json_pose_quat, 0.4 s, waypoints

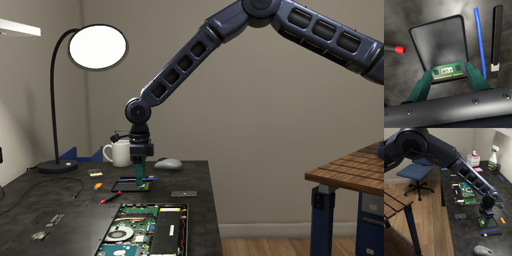R 780 482 30, 0 0 -100, 71 -70 0, 65. Camera -171 1189 395, 70 -70 -17, -71 -71 -1
{"arm": {"position": [0.780, 0.482, 0.030], "rotation": [0.001, 0.923, 0.385, 0.000], "gripper": 0.065}}

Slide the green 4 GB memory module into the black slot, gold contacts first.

{"arm": {"position": [0.779, 0.484, 0.022], "rotation": [0.001, 0.924, 0.381, 0.001]}}
